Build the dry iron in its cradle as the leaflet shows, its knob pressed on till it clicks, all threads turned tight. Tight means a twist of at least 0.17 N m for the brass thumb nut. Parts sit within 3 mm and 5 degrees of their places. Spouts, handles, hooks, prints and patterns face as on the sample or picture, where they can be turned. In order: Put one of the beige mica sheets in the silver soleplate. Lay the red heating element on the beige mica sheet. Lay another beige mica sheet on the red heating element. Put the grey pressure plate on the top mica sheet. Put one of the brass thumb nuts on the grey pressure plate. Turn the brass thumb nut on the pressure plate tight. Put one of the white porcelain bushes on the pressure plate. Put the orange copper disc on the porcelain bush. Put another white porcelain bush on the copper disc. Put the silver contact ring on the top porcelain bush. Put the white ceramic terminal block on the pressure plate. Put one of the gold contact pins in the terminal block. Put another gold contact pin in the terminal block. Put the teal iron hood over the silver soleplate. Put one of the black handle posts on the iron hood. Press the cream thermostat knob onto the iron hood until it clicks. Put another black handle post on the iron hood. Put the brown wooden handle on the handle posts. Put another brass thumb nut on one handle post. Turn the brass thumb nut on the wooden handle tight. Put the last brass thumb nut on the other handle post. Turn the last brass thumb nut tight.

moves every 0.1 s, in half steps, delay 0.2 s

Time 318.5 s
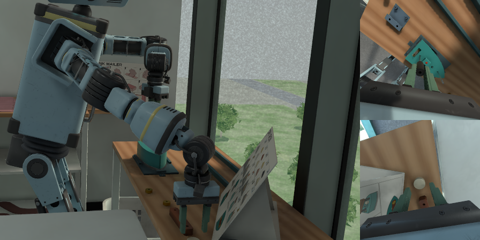C512 R521639549499600500403499474048e456553577 L484604728499600501571501429020e478539804

hold
hold
L500504500500502500500
L500506500
L500508500
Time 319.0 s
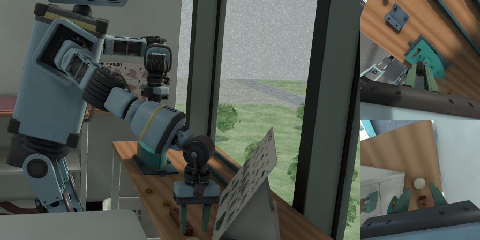C512 R521639549500600500403500474048e456553577 L484604728500600501570501429020e478540804

L500510500
L500510500
hold
hold
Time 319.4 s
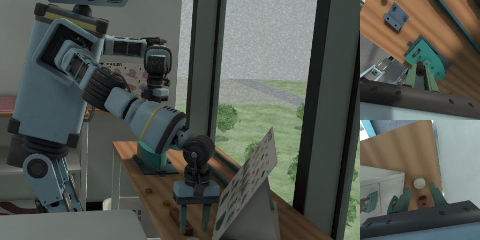C512 R521639549499600500403499474048e456553577 L484606728500600501570501429020e478541804

hold
R500508500 L500524500
R501516498 L500550500
R503524497 L499566498
R503526497 L500566500
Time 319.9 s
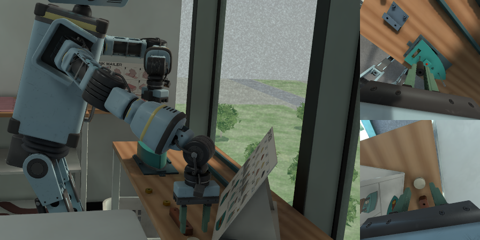C512 R521639549500600500403500474048e456553577 L484609728500600501570501429020e478542803

R500524500 L500556500
R499518498 L500536500
R500514500 L500516500
R500512500
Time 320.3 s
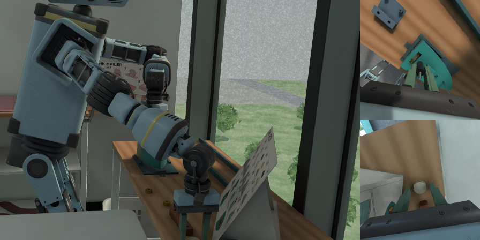C512 R521645549499600500403499474048e459557579 L483622728499600501570501428020e478551802

R500506500
hold
R500500500500500500472 L500500500500500500510
L500500500500500500509
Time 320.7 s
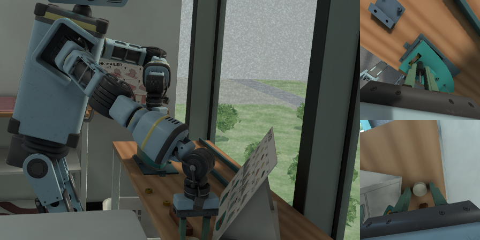C512 R521647549499600500403499474048e460558581 L483625728500600501570501428020e478552802

hold
hold
hold
hold
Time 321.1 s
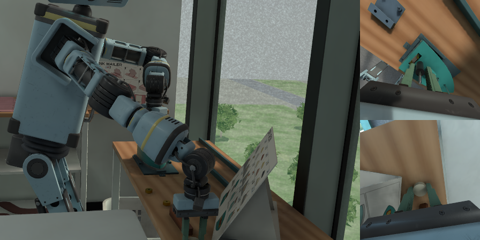C512 R521647549499600500403499474032e460558581 L483625728500600501570501428029e478552802

R500472506 L500472500e502478501
R499444517 L501444502e504462505
R489430536 L500426506e501454512
R483434559 L500426515
R483438573 L506442544
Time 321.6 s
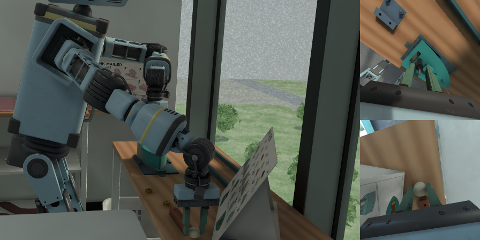C512 R521639551500600500403500474032e456554577 L484617728500600501570501428029e478548803

R483446586 L510472580
R481452595 L512494601
R480458597 L511508607
R480464597 L511520605e440498581
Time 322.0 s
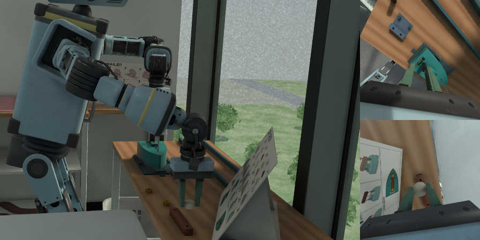C512 R518626568500600499403500474032e446545571 L485606741500600501570501429029e474541813

R480466599 L512526603500500500506
R480470599 L512530601
R478472600 L512536601
R479474602 L513540596
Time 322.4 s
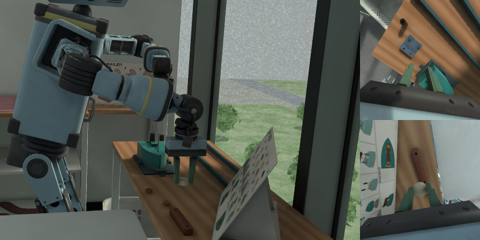C512 R513618590500600499403500474032e441542569 L487611764499600500570501428035e461541831

R479476602e523498508 L512546594
R481478601e530498510 L510556587
R479478602 L510562578
R477482602 L505560555
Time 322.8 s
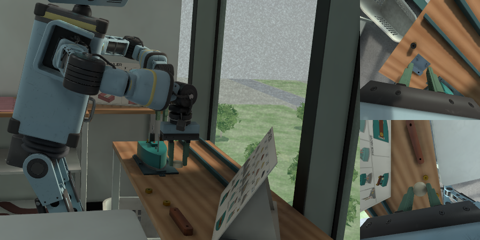C512 R508612612500600499403500474032e444542570 L490620785499600500570501428035e447544843

R481480601 L503546526502500499500
R481482601 L503528510
R479484602 L501510502
R479484602e566508542
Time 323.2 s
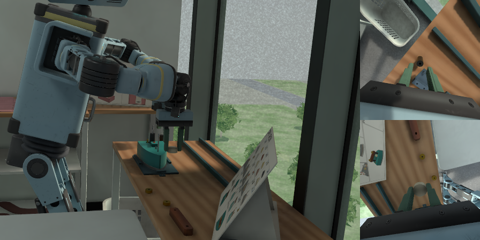C512 R504608634500600500403500474032e453544574 L490632795499600501570502428035e442548846

R477486604e572508550
R479488602e573510558 Le504494499
R479490602e573512567
R479488603e571510576
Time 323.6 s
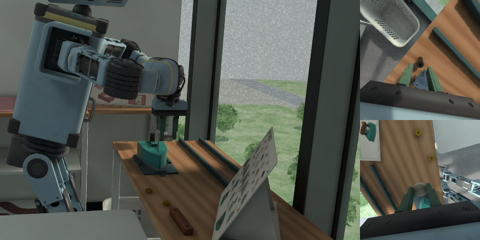C512 R499605657500600500403500474032e468546583 L490633795499600501570502428035e442549846

R477494604e567512583
R479494602
R479496603
R477500604
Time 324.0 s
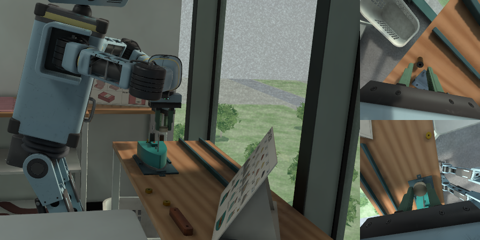C512 R494602679500600500403500474032e483549600 L490632795499600501570502428035e442548846

R477504602
R481522588
R485544573
R492570544e504534543
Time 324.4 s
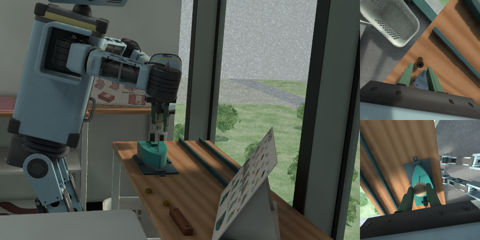C512 R489603702500600500403500474032e494551622 L490632795499600501570502428035e442548846

R496590516
R500582500
R499558498
R501532498
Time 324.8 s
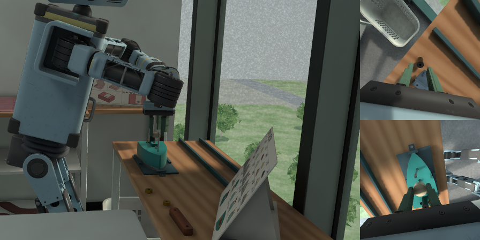C512 R487619710499600500403499475032e496559633 L490632795499600501570502428035e442548846

hold
R500500500
hold
hold
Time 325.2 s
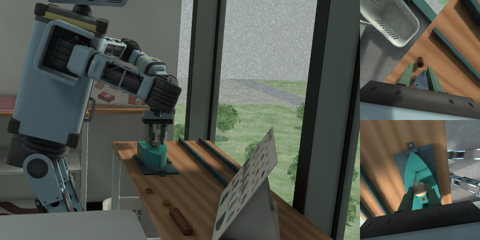C512 R487625710500600500403500474032e494564632 L490632795499600501570502428035e442548846

R500502500
R502504499
R502506499
R500510500
R500512500
R500512500
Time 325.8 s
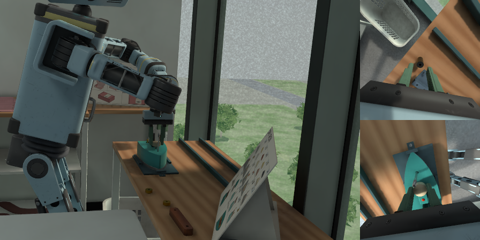C512 R487626710500600500403500474032e494564632 L490632795499600501570502428035e442548846

R500510500
hold
hold
R500502500
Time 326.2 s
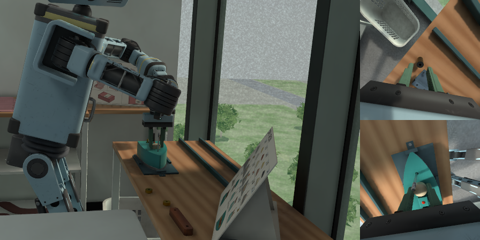C512 R487628710500600500403500474032e494565632 L490632795499600501570502428035e442548846

R500508500
R500516500
R500522500
R500526500
hold
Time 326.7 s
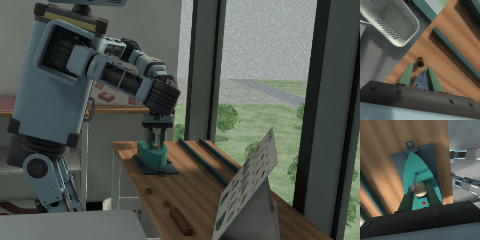C512 R487629710500600500403500474032e494565632 L490632795499600501570502428035e442548846

hold
hold
hold
R500514500
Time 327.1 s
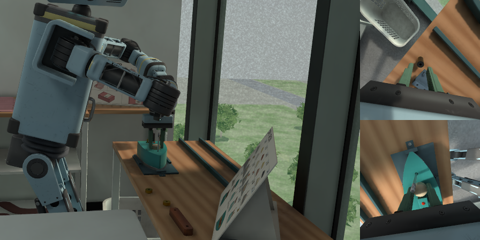C512 R487629710500600500403500474032e493566632 L490633795499600501570502428035e442548845

R500506500
R500504500
R500502500
hold
hold
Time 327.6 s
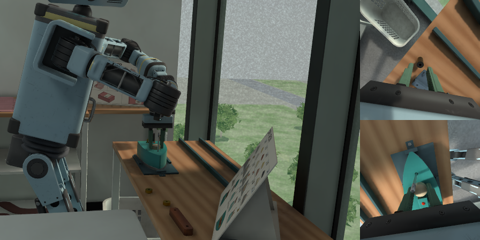C512 R487629710500600500403500474032e494566632 L490632795499600501570502428035e442548846

hold
R500500500
R500498500
hold
R500496500
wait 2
R500500500500500500500
hold
L500502500
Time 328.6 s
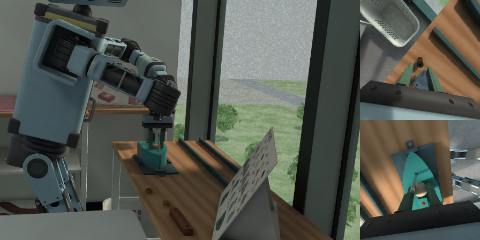C512 R487629710500600501403501474032e494566632 L490632795499600501570502428035e442548846

hold
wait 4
R500498500500500500510 L500524500
L500546500
R500498500 L500550500
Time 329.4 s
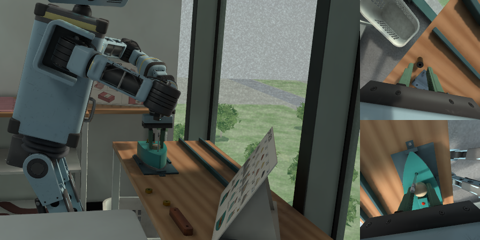C512 R487629710500600501403501474032e493566632 L491633795499600501570501428035e442548846

L500538500
L500520500
L500506500
hold
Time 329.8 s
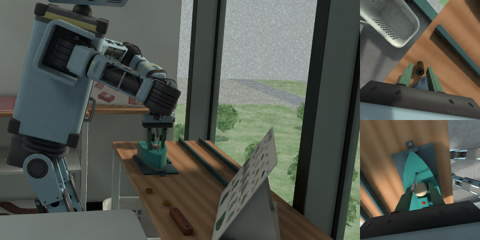C512 R487629710500600501403501474042e494566632 L490642795499600501570502428035e444552844

L498500501500500500477
L500500500
L500500500
hold
hold
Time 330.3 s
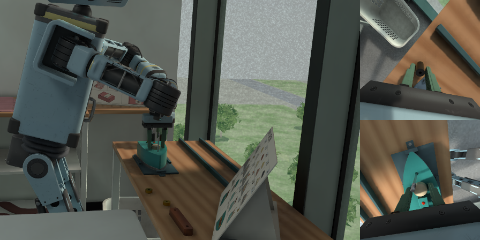C512 R487629710500600501403501474042e494566632 L490642795499600501570502428019e444552844

L500500500500500500492
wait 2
R500472500 L501472496
R501444496 L503442489
R503424482 L509422473
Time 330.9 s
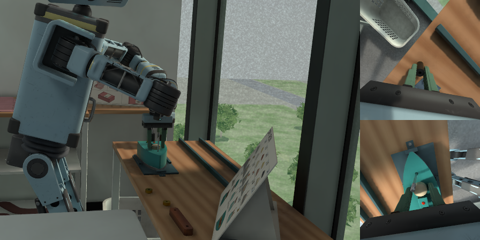C512 R487628710500600500403500474042e494566632 L490642795499600501570502428018e444552844

R507420465 L514420453e528466488
R512430440 L518426432
R515448421 L519434420
R518466408499498502500 L517442412
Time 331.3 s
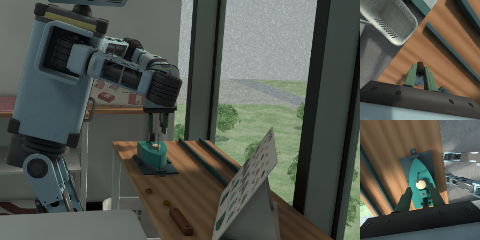C512 R489612704501600501403501474042e495558628 L493625787499600501570501428018e446546843

R518480403 L516452410
R518490401500498500500 L513458407e560484441
R520498401 L510462404e559482436
R520504401 L507466400e557486430
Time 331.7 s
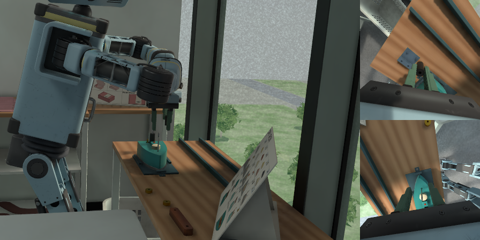C512 R493605684500600500404500473042e489552609 L497613768499600501570502429018e458543834

R520508401498498501500 L503470401e554490427
R520512401 L499474401e549490424
R518514403 L496476399
R518516401 L493478396
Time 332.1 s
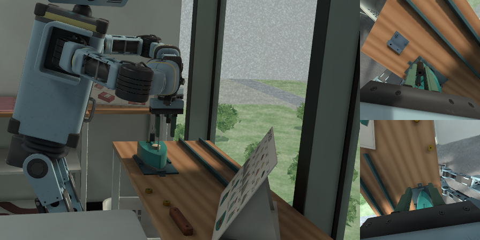C512 R497606662500600500404500472042e475549590 L498606746499600502570502429018e471539819

R518520403500498500500 L488482399
R521522405 L484486399
R519524405 L480490400e523494411
R519526405 L477496403e516496410
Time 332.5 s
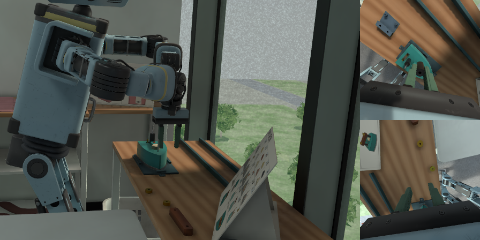C512 R501610640500600500404500471042e459546578 L496601723500600502570502429018e480538800

R518528403500498500500 L476502409e510502416
R519530405 L483518438
R518532408 L492526471
R518534410 L498520492
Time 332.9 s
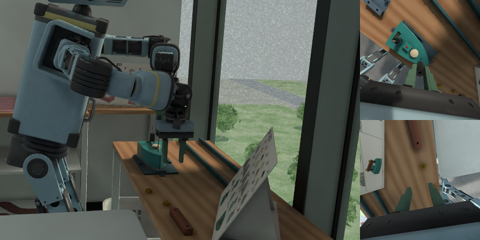C512 R505616619499600500405500470042e448544572 L492601703500600502570501428018e484538780

R518534410499498498500 L500506500
R518538410
R516542410 L500500500500498500500
R517546414498498501500 L500500500
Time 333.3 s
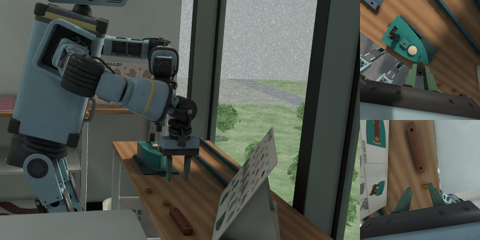C512 R509624599500600500405500469042e442543570 L491605701500600501570501429018e484540776

R516548425
R511544449
R506536469
R503520487
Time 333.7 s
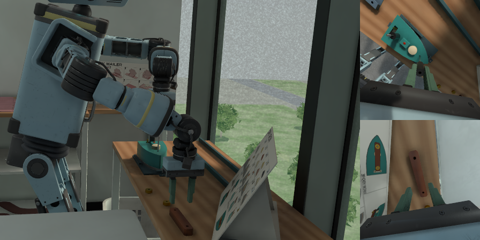C512 R513634582499600500405499468042e443545570 L491605701500600501571501429018e484540776

hold
hold
hold
hold
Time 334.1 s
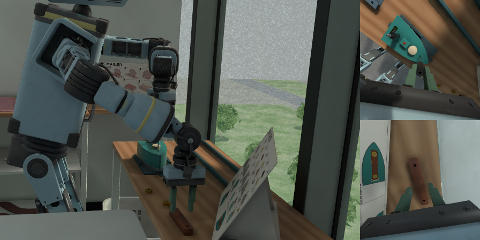C512 R513638579499600500405499468042e445547571 L491605701500600501571501429018e484540776

L500502500
L500504500
L500508500
L500510500
L500510500
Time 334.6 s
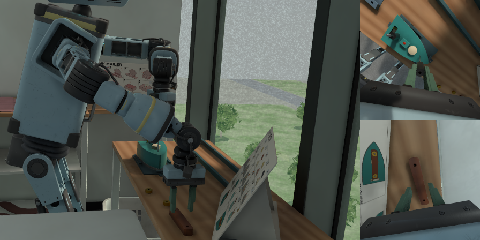C512 R513638579499600500405499468042e445547571 L491605701500600501571501429018e484540776

L500506500
hold
hold
R500510500 L500526500
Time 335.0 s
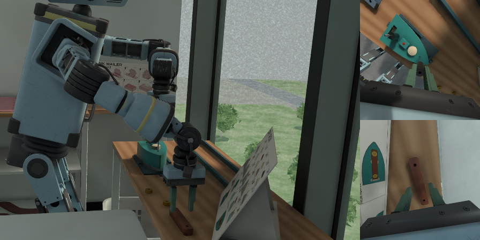C512 R513638579499600500405499468042e445547571 L491607701500600501571501429018e484542776

R500518500e509500504 L500552500
R501526502 L500566500
R502526501 L500564500
R496528499 L500554500
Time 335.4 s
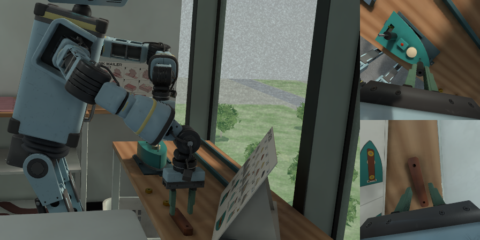C512 R513640579499600500405499468042e446547571 L491614701500600502571501429018e483545776

R500520500 L500536500
R500516500 L500516500
R500512500
R500506500
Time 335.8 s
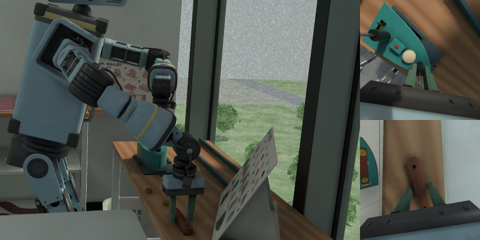C512 R513645579499600500405499468042e448549573 L491625701500600502570501429018e482551775

L500502500
hold
R500500500500500500470 L500502500500502500510
hold
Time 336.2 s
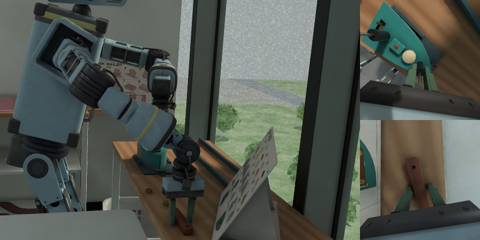C512 R513647579499600500405499468042e448550573 L491625701500600502570501429018e482552775

hold
hold
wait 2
R498470509 L500472500
R498442521 L500444500e508462506
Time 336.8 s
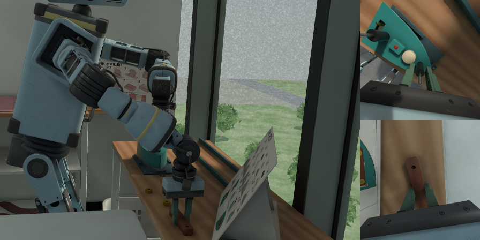C512 R513647579499600500405499468025e448550573 L491625701500600501570501428028e482552775

R492428544 L500424500
R484434569 L500424508
R484438583500502500500 L511440540
R480448593 L522468579
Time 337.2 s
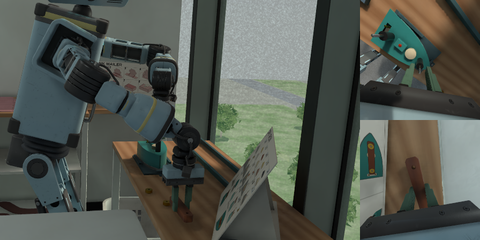C512 R512637584499600500405499468025e445546571 L491615701500600501570501428028e484546776

R480454597 L528488598
R482458599 L528498600e481490588
R480464599502502501500 L528504598e476490586
R480466599 L527506596
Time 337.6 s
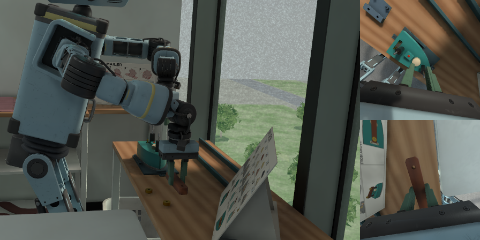C512 R508624604500600499405500469025e443544570 L495606715500600501570501429028e482541790

R480468599e540500516 L528510600
R481470601500502500500 L528510600
R481472601 L528512600
R479474602 L528512598
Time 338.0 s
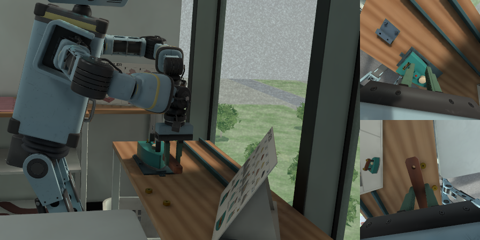C512 R504617626500600500405500470025e450544573 L501607737499600501570501428028e476540808

R479474603 L527516596e462500556
R481476603 L529520596e462500550
R481478603501502502500 L529524596e463506546
R479480603 L524528587e467510538
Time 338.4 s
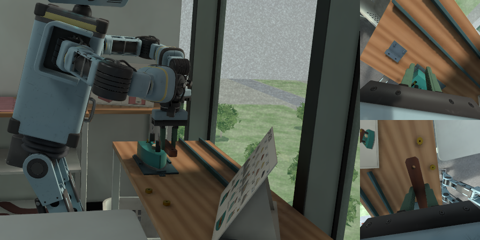C512 R499610648500600500404500471025e463547580 L507610759499600501570501428028e468541823

R477482604500502500500 L518530564
R479482603 L511526538
R479484603 L505516517
R480488605500502500500 L502506506
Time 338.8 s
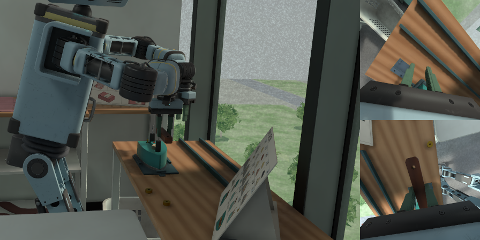C512 R495606671500600500404500472025e479549595 L512616777499600501570501428028e461542831

R480490605e552502604
R480494605e544500604
R479502602502502501500e533506603
R480512593
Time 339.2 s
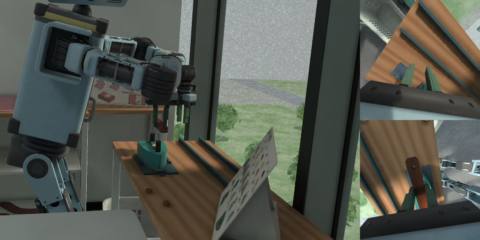C512 R490603694500600499404500474025e493551617 L512618779499600501570502428028e460544831

R488524561
R494534529
R498524509
hold
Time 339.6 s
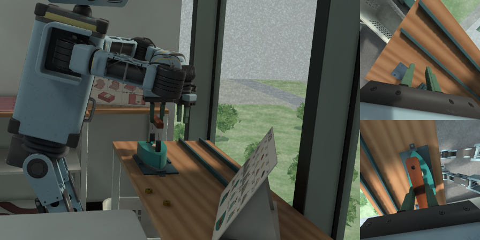C512 R486605713499600500403499474025e498553636 L512618779499600501570501429028e461544832

hold
hold
R501502498
R501504498
R501506498
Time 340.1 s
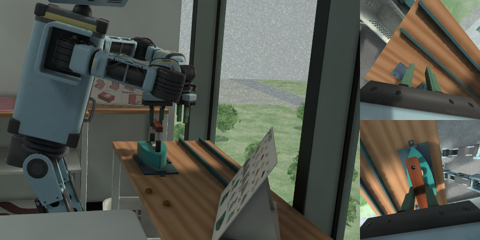C512 R486608714499600500403499474025e498555637 L512618779499600501570501429028e461544832

R500510500
R500510500
R500506500
R500502500
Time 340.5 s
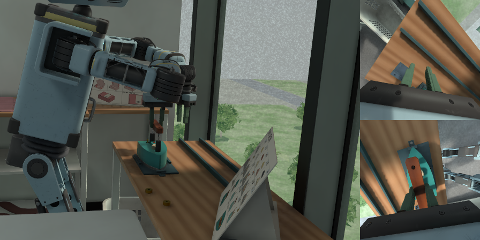C512 R486610714499600500403499474025e497556637 L512618779499600501570502429028e461544832

hold
hold
R500518500
R500534500
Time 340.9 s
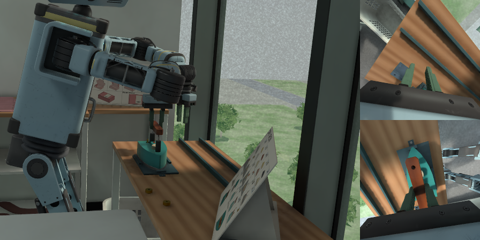C512 R486611714499600500403499474025e497556637 L512618779499600501570502429028e461544832

R500534500
R500524500499500498500
R500512500
R498504501500500500510
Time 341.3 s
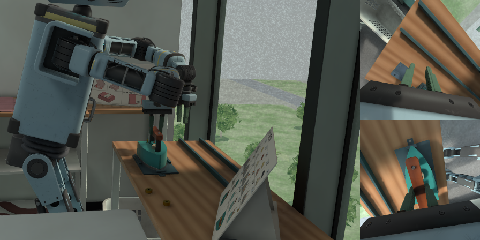C512 R486617714499600500403499474025e496559637 L512618779499600501570502428028e461544832

R500500500500500500509
hold
R500500500
hold
